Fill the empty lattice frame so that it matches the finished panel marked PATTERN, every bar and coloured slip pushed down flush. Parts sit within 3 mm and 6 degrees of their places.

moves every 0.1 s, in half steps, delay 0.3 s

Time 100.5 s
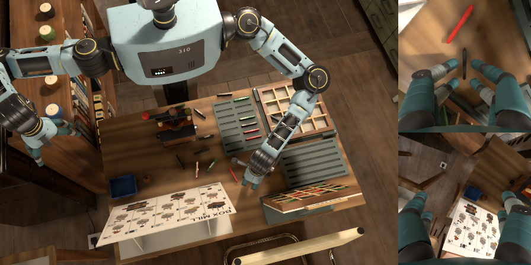C569 R389722323500600500573500568112t519434631i519566631m481566631r481434631e346701377 L542800314500600500542500591018t518517631i519483632m481483631r481517631e584728377

L501534503
L501526503
L499520502
hold
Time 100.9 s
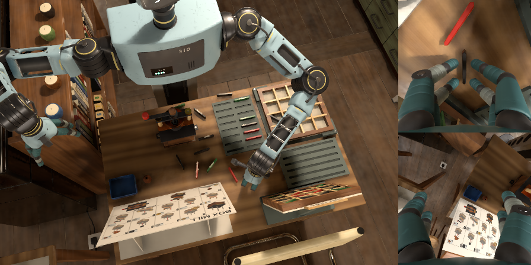C569 R389722323500600500573500568112t519434631i519566631m481566631r481434631e346701377 L543804314500600500542500591018t518517631i519483632m481483631r481517631e583729376

hold
hold
Lt500495500i500506500m500506500r500495500
hold
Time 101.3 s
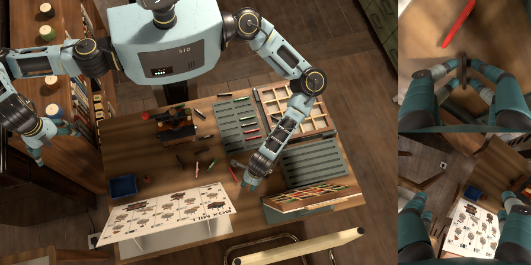C569 R389722323500600500573500568112t519434631i519566631m481566631r481434631e346701377 L542807314500600500542500591018t518517631i519483632m481483631r481517631e582731376

Lt500495500i500506499m500506499
Lt500495500i500506499m500506499r500495500
Lt500495500i500506500m500506500r500495500
Lt500495500i500505500m500505500r500495500
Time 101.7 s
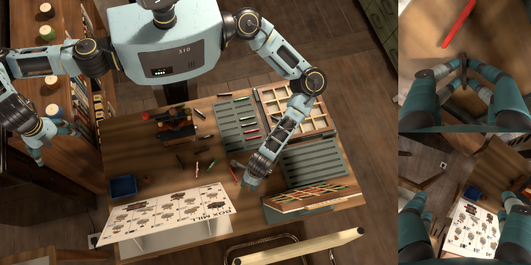C569 R389722323500600500573500568112t519434631i519566631m481566631r481434631e346701377 L542807314500600500542500591010t518513631i519487632m481487632r481513631e582731376

Lt500494497i500509496m500509496r500491496
Lt500482490i500527483m500526483r500474484
Lt500473481i500540467m500539468r500461469
Lt500471479i500541464m500541464r500459465
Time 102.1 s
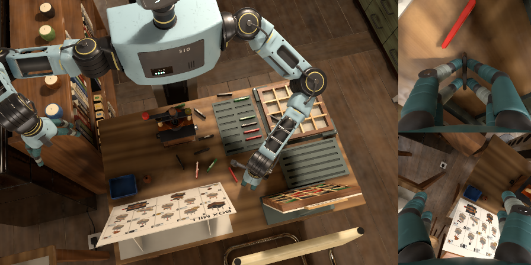C569 R388722323500600500573500568112t519434631i519566631m481566631r481434631e346701377 L542807314500600500542500591003t518509632i519490632m481490632r481510632e582731376

hold
Lt501472481m500540465
hold
hold
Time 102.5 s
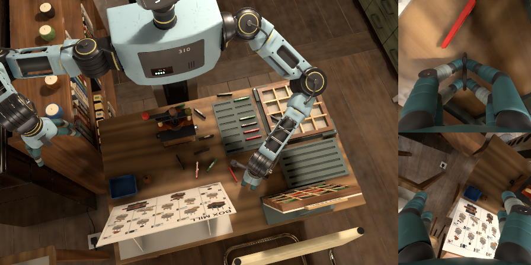C569 R389722323500600500573500568112t519434631i519566631m481566631r481434631e346701377 L542807314500600500542500591000t518508630i519492631m481492631r481508630e582731376

L501480503
L504456505
L518432521
L537420539501502503500
L566428572502504504500
L593446600501508506500
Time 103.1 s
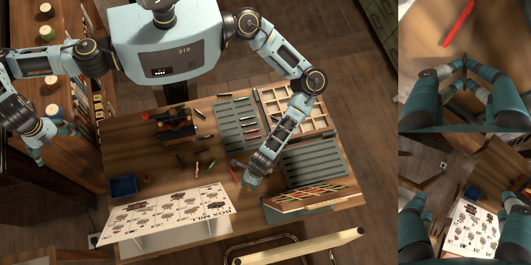C569 R389722323500600500573500568112t519434631i519566631m481566631r481434631e346701377 L543803314500600500543500591000t519508630i519492631m481492630r481508630e584729377

L612470622503508507500
L621486632505510508500
L623494636506510506500
L625498637506510506500
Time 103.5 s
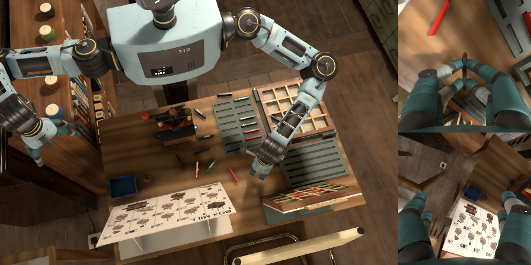C569 R388722322500600500573500568112t519434631i519566631m481566631r481434631e346701377 L551793323498600500544501590000t519508630i519492631m481492630r481508630e591723388

L625500637506510506500t500473482
L618506632504510505500
L597520610
L571534579503504502500
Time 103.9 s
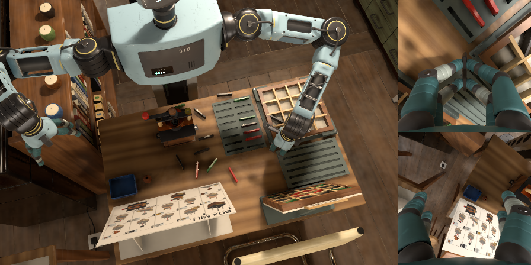C569 R389722323500600500573500568112t519434631i519566631m481566631r481434631e346701377 L573791347494600502550501587000t519508630i519492631m481492630r481508630e598708417

L541532547502502501500
L520524522
hold
hold
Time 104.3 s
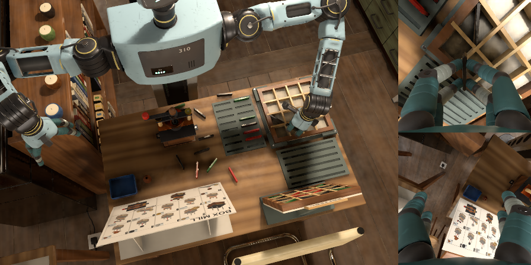C569 R389722323500600500573500568112t519434631i519566631m481566631r481434631e346701377 L587794363492600503553502585000t518508630i519492631m481492631r481508630e597701427

hold
hold
hold
hold
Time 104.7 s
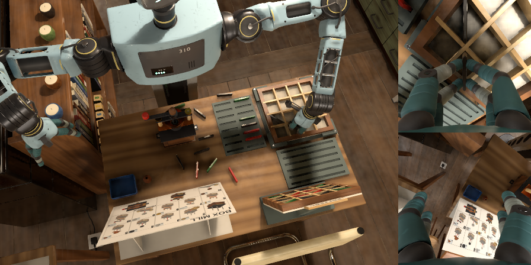C569 R389722323500600500573500568112t519434631i519566631m481566631r481434631e347701377 L590797366492600504553501585000t518508630i519492631m481492631r481508630e596700428

hold
L497498501
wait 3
L499500502
L500504504
L500510504
L501512503t500474483i500541464m500540464
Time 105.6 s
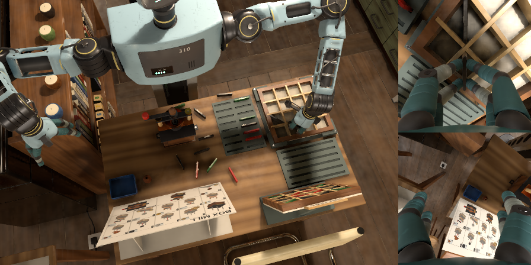C569 R389722323500600500573500568112t519434631i519566631m481566631r481434631e346701377 L589797366492600504553501585000t518508630i519492631m481492631r481508630e596700427

L499514502
L502510501
L504506498
L506504499498500496500
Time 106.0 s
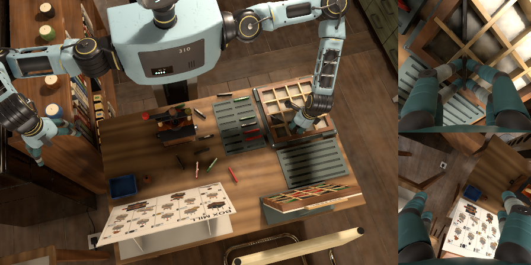C569 R389722323500600500573500568112t519434631i519566631m481566631r481434631e346701377 L589798366492600504553501585000t518508630i519492631m481492630r481508630e597701427

L503504499495500492500
L498504503492500490500
L495504504492500490500
L495504504494500491500
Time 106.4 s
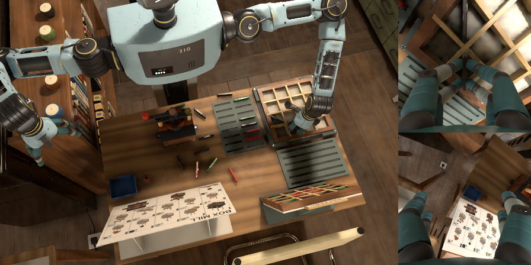C569 R389722323500600500573500568112t519434631i519566631m481566631r481434631e346701377 L590800365493600503553501585000t518508630i519492631m481492630r481508630e597701426

hold
L498502503
hold
hold
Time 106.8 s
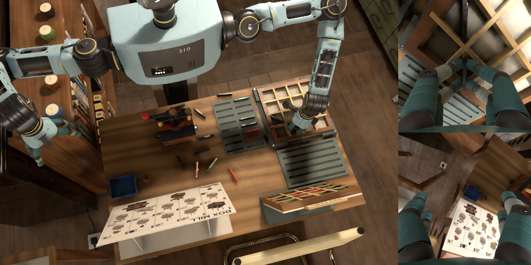C569 R389722323500600500573500568112t519434631i519566631m481566631r481434631e346701377 L590801366498600500553501584000t518508630i519492631m481492630r481508630e597701427

L499500502
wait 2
Lt500483491i500528481m500528481r500473482
Lt500497499i500505498m500505498r500495498
Lt500502500i500498500m500498500r500502500
Lt500504500i500496500m500496500r500504500
Lt500505500i500493500m500494500r500506500
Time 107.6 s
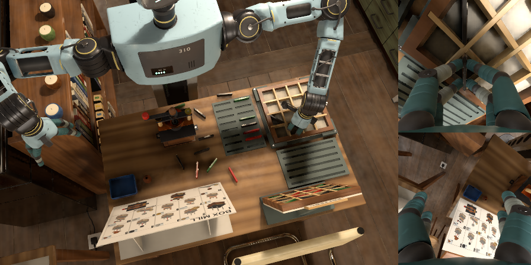C569 R389722323500600500573500568112t519434631i519566631m481566631r481434631e346701377 L590801366499600499553501585000t518508630i519492631m481492631r481508630e596701427

Lt500507500i500492500m500493500r500506500
Lt500508501i500492500m500492500r500507500
Lt500507501i500493501m500492501r500507501
Lt501505501m500494501
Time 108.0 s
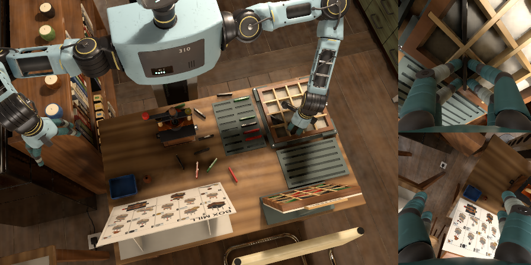C569 R389722323500600500573500568112t519434631i519566631m481566631r481434631e346701377 L590801366499600499553501585007t518512630i519489630m481489630r481512630e596701427

Li500500501m500499500r500505501
Li500502500m500501500
Lt500502501m500502500r500503501
Lt500501501
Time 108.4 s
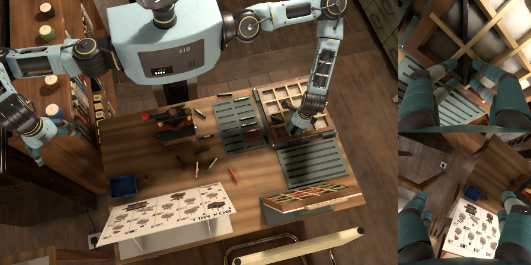C569 R389722323500600500573500568112t519434631i519566631m481566631r481434631e346701377 L589801366499600499553501585022t519519631i519481631m481481631r481517630e596701427

Li500502500r500502502
L501502503t500500501i500501500
L502494504r500501501
L503482507t499499501r500501501
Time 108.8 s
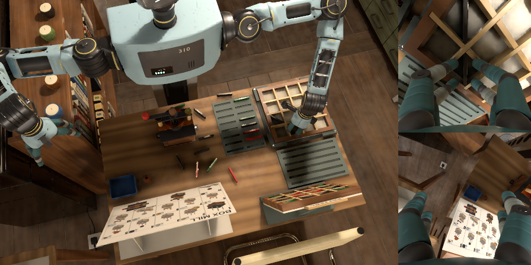C569 R389722323500600500573500568112t519434631i519566631m481566631r481434631e346701377 L589801366499600499553501585020t519519631i519483631m481483631r481518631e596701427

L508480514501500498500r500500501e496490518
L514484523t500497500r500498500e493490522
L512500522t500498499
L508514517r500498499
L504520509
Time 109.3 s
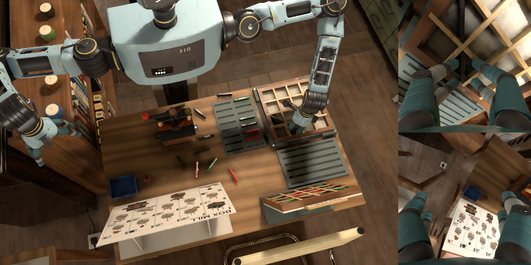C569 R389722323500600500573500568112t519434631i519566631m481566631r481434631e347701377 L590799367499600500553501585019t518519632i519484631m481483631r481519632e596699429

L501518506
L501512503
hold
hold
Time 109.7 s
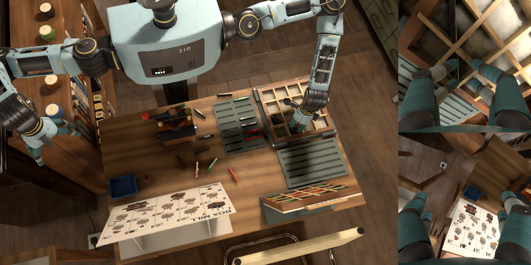C569 R389722323500600500573500568112t519434631i519566631m481566631r481434631e346700377 L592800369500600500554500584017t518517631i519484631m481483631r481517631e596699430

Li500499501m500500501
hold
Li500498501
L499498502m500499501
L497482501503498499500
L479466496503490499500
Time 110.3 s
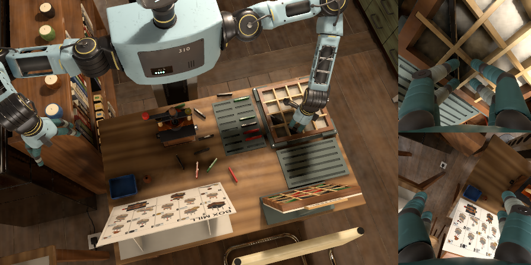C569 R388722323500600500573500568112t519434631i519566631m481566631r481434631e346700377 L592801369500600499554501584016t518517631i519485631m481484631r481517631e596699430

L439456485500472500500
L395460475500450500500t500498499i500504499m500504499r500497499
L361474465500426500500t500490496i500515494m500516494r500485494
L344488459500412500500t500497499i500505498m500506498r500495498
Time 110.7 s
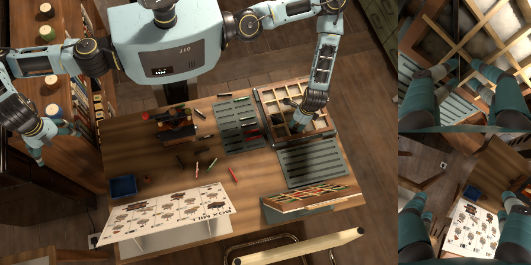C569 R389722323500600500573500568112t519434631i519566631m481566631r481434631e346701377 L589797368500600500549500587018t518517631i519483631m481483632r481517631e595698431

L338496458500408500500t500489496i500517493m500517492r500484493
L348506460500416500500t500502501i500498501m500499501r500502501
L380520470499436502500t500494498i500510496m500510496r500490496
L416528480499458502500t500504502i500495503m500496502r500504502
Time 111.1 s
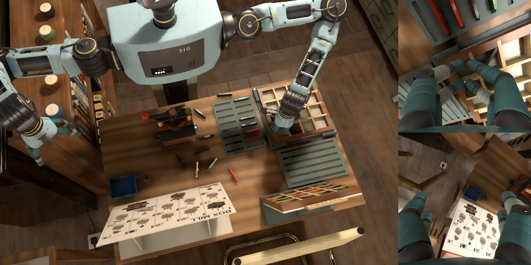C569 R389722323500600500573500568112t519434631i519566631m481566631r481434631e346700377 L565794362500600500507500600002t518510629i519492628m481493628r481508628e598705422

L454526490499478502500t500498500i500504499m500504499r500496499
L480516497t500504503i500492504m500493503r500506503
L494508501t500503502
hold
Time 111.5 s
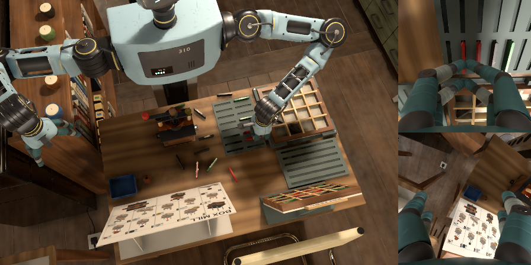C569 R389722322500600500573500568112t519434631i519566631m481566631r481434631e346700377 L549798357500600501478499598000t518510629i519494628m481493629r481508629e597716410

hold
hold
L500514500i500499500
L500526500498504499500
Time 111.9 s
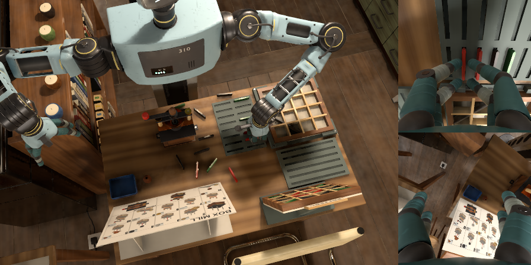C569 R389722323500600500573500568112t519434631i519566631m481566631r481434631e346700377 L548799357500600500477500597009t518513631i519488631m481488631r481512631e597717409

L502532501
L502532501
L501526503
L499518502
L502510501
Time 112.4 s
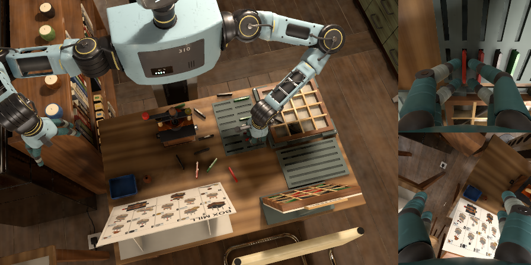C569 R389722323500600500573500568112t519434631i519566631m481566631r481434631e346700377 L548802357500600500478500597010t518513631i519487631m481487631r481513631e597718408

hold
hold
L499500502t500494500i500506500m500505500r500495500
hold
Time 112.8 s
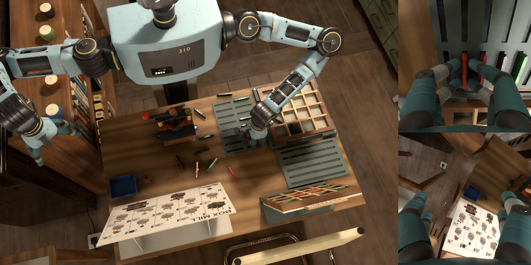C569 R389722323500600500573500568112t519434631i519566631m481566631r481434631e346700377 L548806357500600500478500598010t518513631i519487631m481487631r481513631e596720408

Lt500494500m500505500r500495500
Lt500494497i500509496m500509496r500492497
Lt500482490i500527484m500526485r500475485
Lt500473481i500540468m500539469r500462470
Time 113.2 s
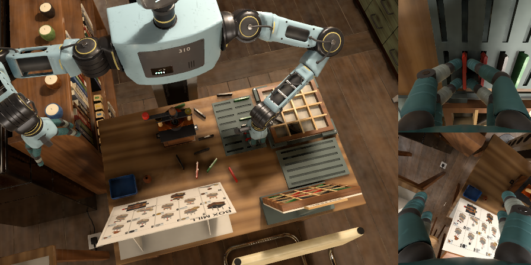C569 R389722323500600500573500568112t519434631i519566631m481566631r481434631e346700377 L548806357500600500478500598004t518510632i519489632m481489632r481510631e596720407

Lt500470478i500543462m500542464r500459464
Lt500471479i500542463r500460465
Lt500472480r500460466
hold
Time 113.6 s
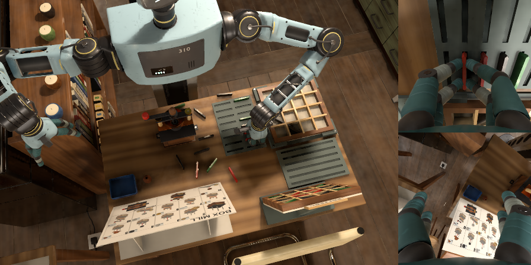C569 R389722323500600500573500568112t519434631i519566631m481566631r481434631e346700377 L548806357500600500478500598000t518508631i519491631m481491631r481508630e596720407

hold
L501482503
L502460504500498500500
L518434513500490500500
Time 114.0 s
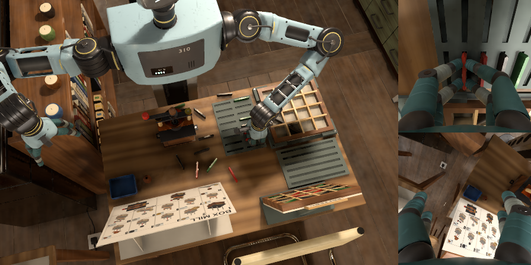C569 R389722323500600500573500568112t519434631i519566631m481566631r481434631e346700377 L548806357500600500478500598000t518507630i519491631m481492631r481508630e596720407

L538420526499478497500
L571432552500460496500
L602454575501444494500
L618478597503430492500e482400623
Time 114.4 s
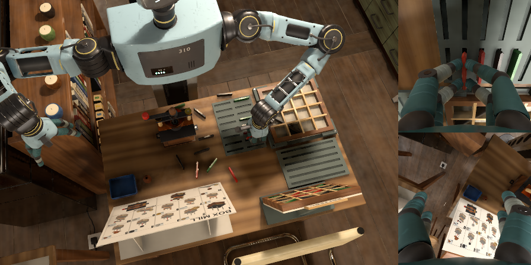C569 R389722323500600500573500568112t519434631i519566631m481566631r481434631e346700377 L548800357500600500477500597000t518507630i519491631m481492631r481508630e597717409

L622490614504422490500
L612498626505422492500t500473482
L600504631504430493500
L578518610503446495500
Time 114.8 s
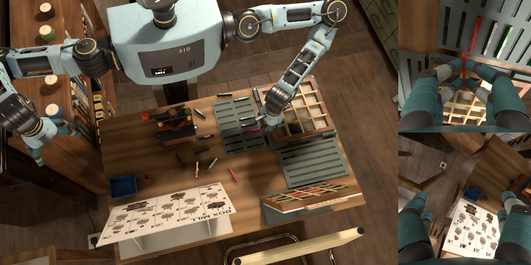C569 R389722323500600500573500568112t519434631i519566631m481566631r481434631e346701377 L563792368503600500452501587000t518507630i519491631m481492631r481508630e597702425

L554532581503464495500
L531532545502480497500
L514524523
hold
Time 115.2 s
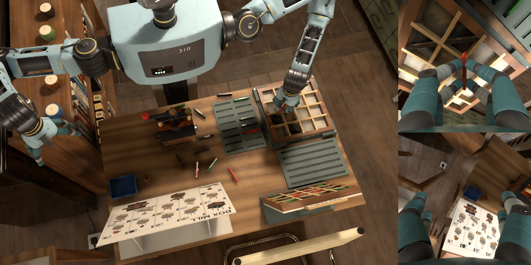C569 R389722323500600500573500568112t519434631i519566631m481566631r481434631e346701377 L581793389506600504419502559000t518507630i519491631m481492631r481508630e589687443

hold
hold
hold
L500502500
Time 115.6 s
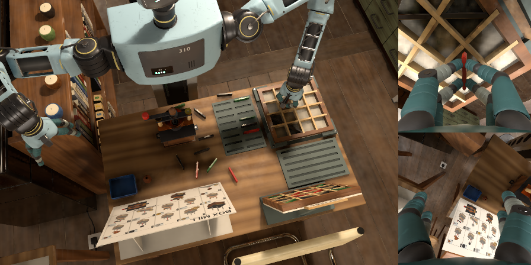C569 R389722323500600500573500568112t519434631i519566631m481566631r481434631e346701377 L583797393507600505416503554000t518507630i519491631m481492631r481508630e589687443

L500506500502500501500
L500510500
L500514500
L498512499
L498508496
